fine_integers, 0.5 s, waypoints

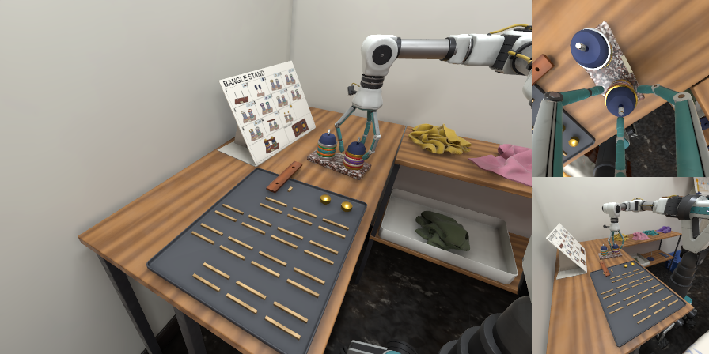R 410 -412 78, 0 0 -100, -92 -39 0, 73, tips 0 -42 199, 37 22 200, -38 22 199. Camera 270 389 485, 42 -71 -56, -85 -52 1
41037,-41248,7753,-26222,17269,-34,7321,0,-4245,19890,3725,2176,19963,-3754,2184,19941

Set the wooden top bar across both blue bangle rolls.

42296,-39861,13197,-26308,17185,-111,6517,0,-3872,19990,3330,1878,19963,-3361,1970,19941
